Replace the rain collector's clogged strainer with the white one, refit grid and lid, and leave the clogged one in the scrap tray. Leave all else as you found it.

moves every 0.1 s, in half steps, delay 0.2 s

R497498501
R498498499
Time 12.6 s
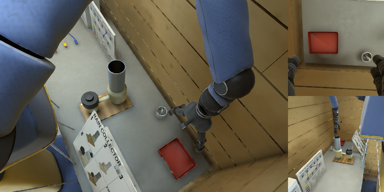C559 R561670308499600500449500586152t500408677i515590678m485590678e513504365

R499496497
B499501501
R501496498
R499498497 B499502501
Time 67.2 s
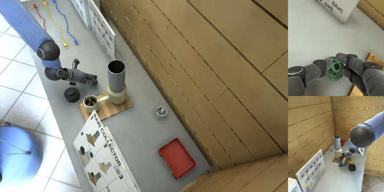C559 R446726398544578545588472462010t500482677i515508677m485519678e342599438

R497518499e510510496
Rt500502499i500501500e508502497
R496498498
hold
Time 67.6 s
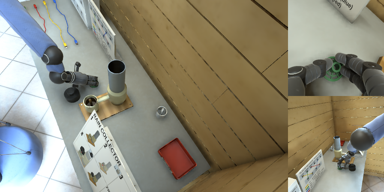C559 R445733401542577547590472465009t500482676i515507677m485519678e343603437

hold
hold
hold
R499498498
hold
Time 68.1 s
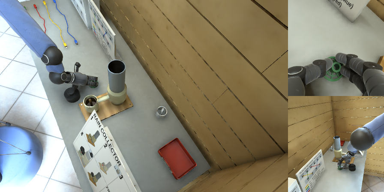C559 R445733401542577547590472465010t500482676i515508677m485519678e344603437

hold
hold
R500496500500502500500t500501500m500498500
R500496500500506500500t500499500m500499500
R497496499500506500500t500498500i500502500m500501500
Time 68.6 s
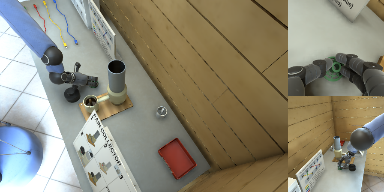C559 R445734401542577547590472465010t500482676i515508677m485519678e344603437

R497494499500504500500t500497500i500503500m500503500
R496478498500504500500t500496500i500505500m500504500
R497458492t500495500i500511501m500506500e494484506
R501442471499502498500i500512501m500503500e497492502
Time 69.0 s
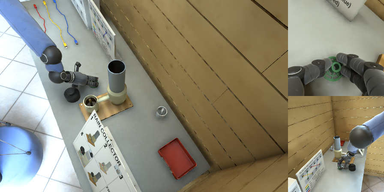C559 R446733401544578546588473462014t500479676i515510677m485521678e344600437

R503434446499504498500i500510501m500501500e504504500
R506428432498508501500m500499500e517506496
R507424429498512501500
R506418435500514500500
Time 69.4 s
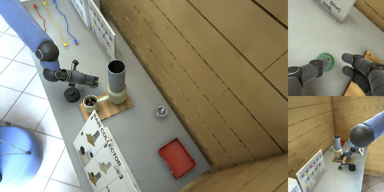C559 R446720392546578543587471459027t500475677i515522678m485525678e343598438

R505416437499518498500e526470500
R505420433497520499500e533458503
R504428424497522499500e535464499
R504446417497524499500
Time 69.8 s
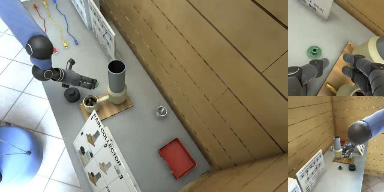C559 R448703378551578536581470449027t500475676i515524678m485524678e347594438

R505462416496524500500
R504478431497518499500
R500490452497514499500
R497494473
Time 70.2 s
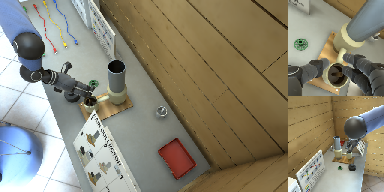C559 R450693360557579525571469437027t500475676i515524678m485524678e354589438

hold
hold
hold
R507512496t500503500i500497500m500497500e501514497
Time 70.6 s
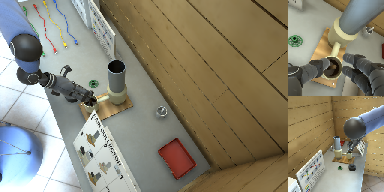C559 R450692356558579521568468434027t500475676i515524678m485524678e355590437

R515528493t500505499i500496499m500496499e503528493
R513536491t500502500i500498500m500497500e497538492
R508538495t500505499i500496499m500495499e490538495
R502534496t500499500i500500501m500500501e485532498
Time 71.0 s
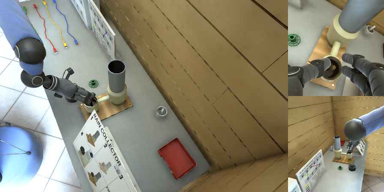C559 R452697355558579522568468434021t500478676i515521678m485521678e356593436

R499526498i500501500m500501500
R496514498t500498501
R496502498
hold
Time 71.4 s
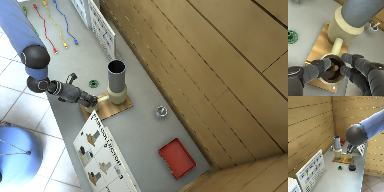C559 R453705355557579522568468434020t500478676i515521678m485520678e354600435

hold
Rt500504500i500496500m500496500
Rt500505500m500495500
Rt500505500i500496500m500495500
Rt500505500i500496500m500495500
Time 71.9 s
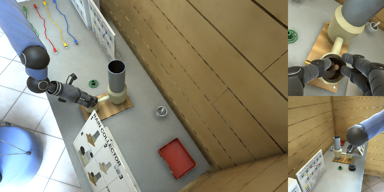C559 R453705354558579521568468434017t500480677i515520678m485519678e353601435

Rt500505500i500496500m500495500
Rt500505500i500496500m500495500
Rt500500499i500495500m500495500
Rt500499499i500495500m500500499
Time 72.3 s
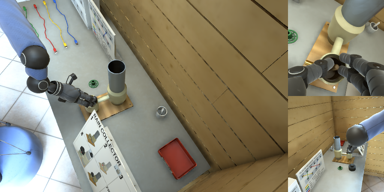C559 R453705354558579521568468434008t500485677i515515678m485514678e353601435

Ri500495500m500500499
Ri500495500
Rt500503499i500500499m500496499
Rt500505498i500499498m500494498
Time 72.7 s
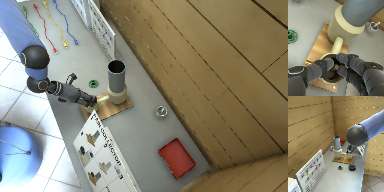C559 R453705354558579521568468434005t500484677i515510678m485513678e353601435

R497494499t500505498i500500499m500495499
R497486499
R497474499
R496464498
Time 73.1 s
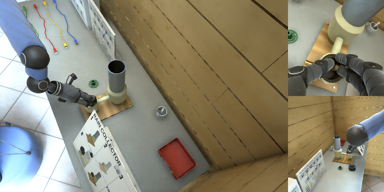C559 R453705354558579521568468434002t500485676i515508676m485512678e353600435

R496454498t500504499e523468502
R497446499e532456501
R499442498e536452501
R497452499e532456498
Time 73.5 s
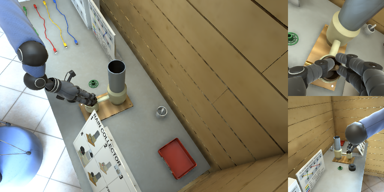C559 R453696354558579521568468434002t500485676i515508677m485512678e356593436

R497462499m500494498e527464497
R496480498e516482499
Re509494499
hold
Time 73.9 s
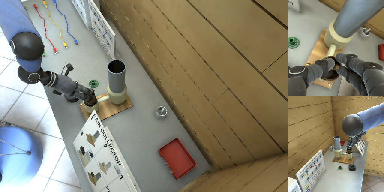C559 R453688354558579521568468434002t500486676i515508677m485512678e360587436

hold
R513484499
R533470496
R559464488500502500500
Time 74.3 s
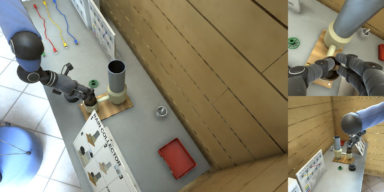C559 R453687354558579521568468434002t500486676i515508677m485512678e361586436

R579462483e569472477
R591468475500504500500e575476469
R594476468500506500500e571488466
R595486463500506500500e569504467
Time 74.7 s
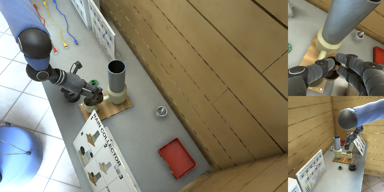C559 R468680352558579520567468433002t500486676i515508677m485512678e377578431

R591494461500506500500e567512464
R590502455499506498500e563522462
R587510451499508498500e560528460
R585516451500510500500e557532459
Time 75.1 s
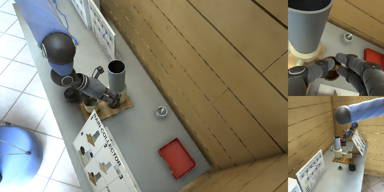C559 R487679345558579518565469431002t500486676i515508677m485512678e389578425

R583520447500510500500e556534457
R581524446499510498500e553534457
R581526446499512498500e551534453
R579528445499512498500e550534452
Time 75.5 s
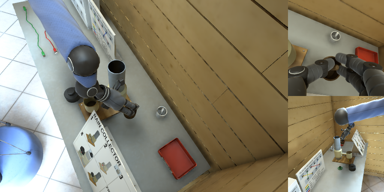C559 R509684333559580514560469426002t500486676i515508677m485512678e406584412

R579528445499512498500e550530449
R578528443497514499500e550528444
R578528443497514499500e549528443
R579528445499514498500e548526441
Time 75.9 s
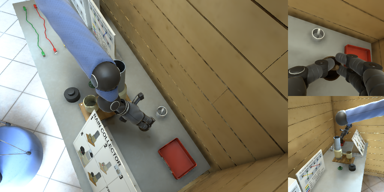C559 R528691321559580508553469421002t500486676i515508677m485512678e417590401

R580528447499514498500e549526435
R580528447499514498500e550524430
R578526448497514499500e547524429
R577524450497514499500e547522425
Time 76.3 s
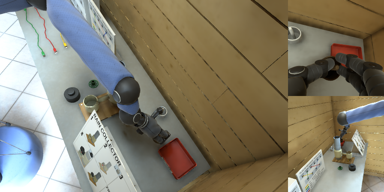C559 R544697310559581502546468417002t500486676i515508677m485512678e425593391

R574522455499512498500e542522425
R557518466499510498500e535520435
R536514479499508498500
R515506490
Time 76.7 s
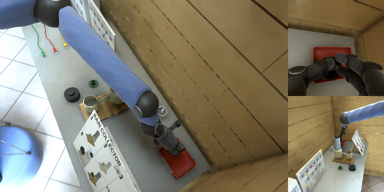C559 R562704299558581495538468413002t500486676i515508677m485512678e435596376

R501498497
hold
hold
hold
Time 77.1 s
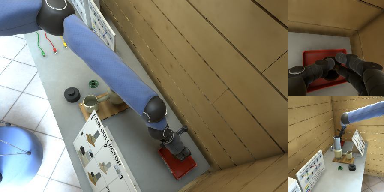C559 R567706296558581493535467412002t500486676i515508677m485512678e437597371

hold
hold
R496496500
hold
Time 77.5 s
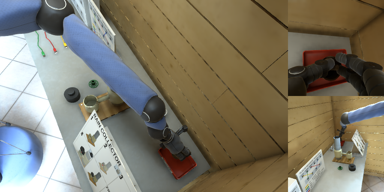C559 R567706296558581493535467412002t500486676i515508677m485512678e437598371

R496496500
hold
hold
R497516499
R497538499
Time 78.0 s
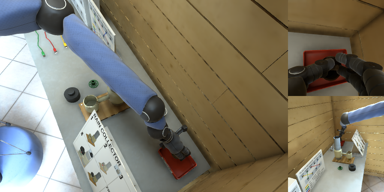C559 R567706296559581493535467412002t500486676i515508677m485512678e437598371

R497552499
R499552498e503534472
R497542499
R497526499
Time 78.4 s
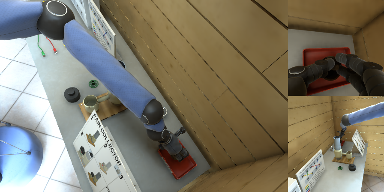C559 R567714296558581493535467412002t500486676i515508677m485512678e437603369

R494510499
hold
hold
R497496499
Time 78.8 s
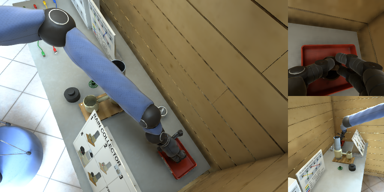C559 R567722296558581493535467412002t500486676i515508677m485512678e437606367

Rt500502499m500495498
R497496499500498500500t500501500m500498499
R497496499500496500500t500499500i500501500m500501500
R497496499500494500500t500498500i500503500m500502500
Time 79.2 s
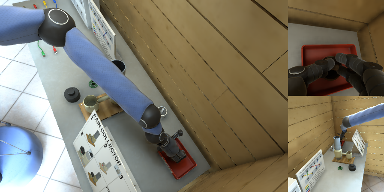C559 R567722296559581493535467412002t500485676i515508677m485512678e437606367

R497492499500494500500t500497500i500504500m500503500
R496474498t500496500i500505500m500504500
R495458503502498499500t500494500i500510501m500508500
R485456529499486498500i500509501
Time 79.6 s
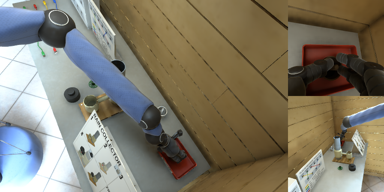C559 R567721296559581495538467414007t500483677i515510677m485514678e437607366

R476466556499474498500i500507501e488502522
R471478570499466498500e481508526
R471482573497462499500e481518519
R471488573497462499500e483526514
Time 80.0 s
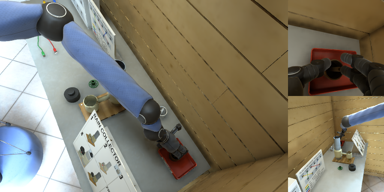C559 R564714303560580501547466418021t500477677i515520678m485521678e434604372

R471488570499462498500e485526510
R471490570500460500500e488528503
R474490571500460500500
R475492568499462498500
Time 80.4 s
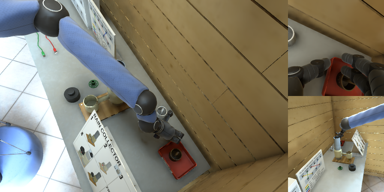C559 R559711319558580515567464435022t500477677i515521678m485522678e429608379

R472494568499462498500
R471494570500460500500
R473492569500460500500e498528482
R473494572500462500500e498526485
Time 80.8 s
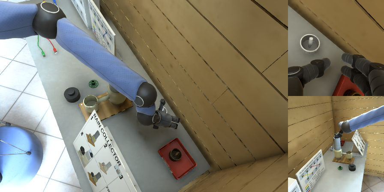C559 R553710335552580530582462457022t500477677i515521678m485522678e424614382

R473496569500464500500e498526485
R477498557500470500500e502520485
R484498539500480500500
R490500518502488499500
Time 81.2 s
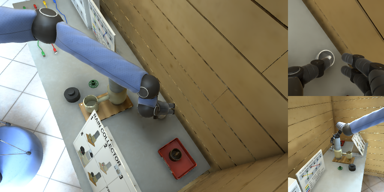C559 R548709351543580542590461482022t500477677i515521678m485522678e421620382

R494498506
hold
hold
hold
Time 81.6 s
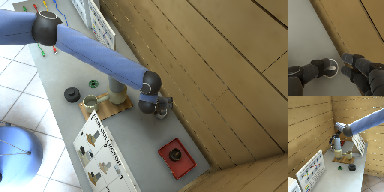C559 R546709357539580546591461491022t500477677i515521678m485522678e421622381

hold
R496494498
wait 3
R507510496
R517524494
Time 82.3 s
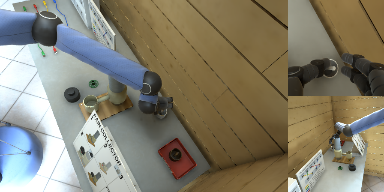C559 R546709357539580547592461491022t500477677i515521678m485522678e421622381

R517534494
R511536495
R504534495
R498528497
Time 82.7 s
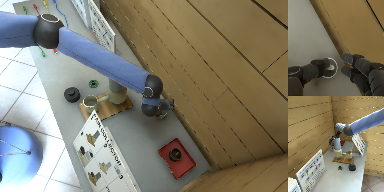C559 R549714356538580547592461491022t500477677i515521678m485522678e423623377

R494514499
hold
hold
hold
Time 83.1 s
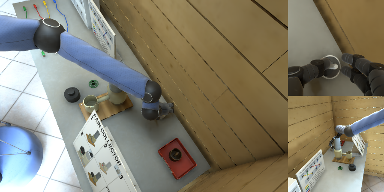C559 R550721356538580547592461491022t500477677i515521678m485522678e423625376

Rt500504500i500496500m500495500
Rt500505500m500494500
Rt500505500i500495500m500494500
Rt500505500i500495500m500494499
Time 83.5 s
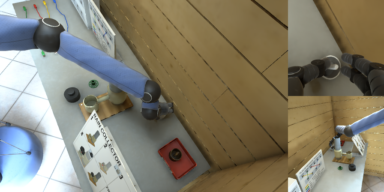C559 R550721356539580547592461491016t500480677i515518678m485518679e423625376

Rt500505500i500495500m500494499
Rt500505500i500495500m500494500
Rt500501500i500495500m500500501
Rt500499500i500495500m500501500
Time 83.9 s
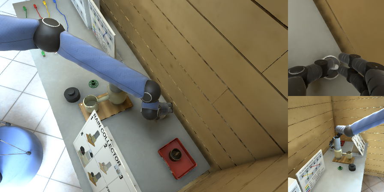C559 R550721356539580547592461491006t500485677i515513678m485513678e423625376

Ri500495500
Rt500505498i500499499m500495498
R497494499t500507498i500499499m500493498
R497484499i500500499
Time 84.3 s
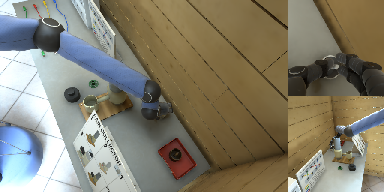C559 R550721356539580547592461491003t500485677i515508678m485514679e423625376

R497474499
R496470498e512488492
R496472498m500493498
hold
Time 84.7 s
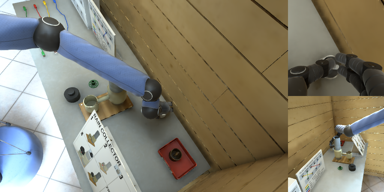C559 R550718356539580546591461491001t500487677i515507677m485513679e423624377

R497492499
hold
hold
R481482496500504500500
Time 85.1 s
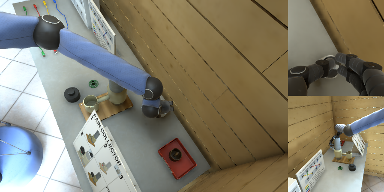C559 R550716356539580546591461491001t500487677i515507677m485513679e423623377

R462468493500508500500
R441456490500512500500
R422450486500516500500e457496556
R413446482498520501500e452492562
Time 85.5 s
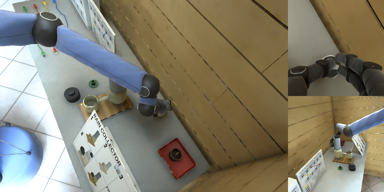C559 R545712355541580545591461487001t500487677i515507677m485513679e421623381

R409444480498520501500e450492558
R411442479498520501500e455484555
R412442478500520500500e468448558
R412442481500520500500e470438557
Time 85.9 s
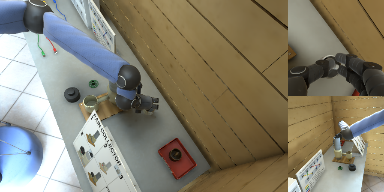C559 R524699350548580536587459472001t500487677i515507677m485513679e406620399

R410440482499518503500e467450552
R411442483499518503500e471432552
R410448489499516503500e471424552
R406458498498516501500e462408555
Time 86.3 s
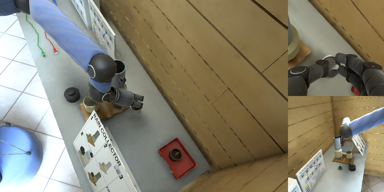C559 R508688346553579530583459462001t500487677i515507677m485513679e400611408

R398468504498516501500e459386555
R394478513499514503500e443418553
R393492518499512503500e419472552
R396502524498510501500e399504553
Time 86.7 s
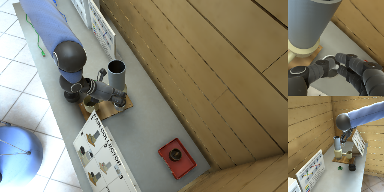C559 R485680347557579523577459451001t500487677i515507677m485513679e389586424

R396510526498508501500e390518547
R399518524e394528539
R408520523e399532531
R430520516e415532523
